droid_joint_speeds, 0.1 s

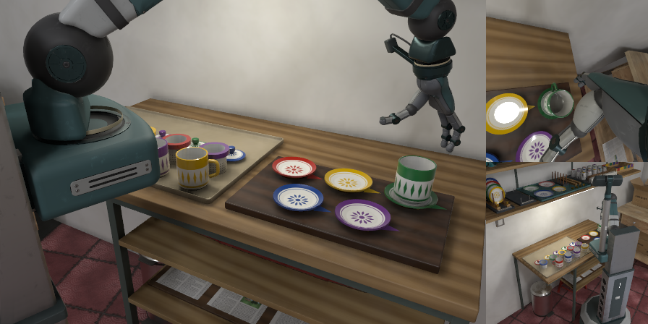R joints 22 47 78 41 4, 632 -211 161, -35 19 -92, 83 -39 -40, 96, tips 15 -36 106, 21 130 107, 4 130 108. Torso joints 734. Base. Camera -105 -607 484, 55 71 -44, 79 -61 0

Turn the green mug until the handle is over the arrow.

[0.01, 0.31, -0.65, 0.91, 0.03, 0.00, 0.000, 0.000, 0.000, 0.000, 0.000, 0.000, 0.000, 0.000, 0.000, 0.000, 0.000, 0.000, 0.00]
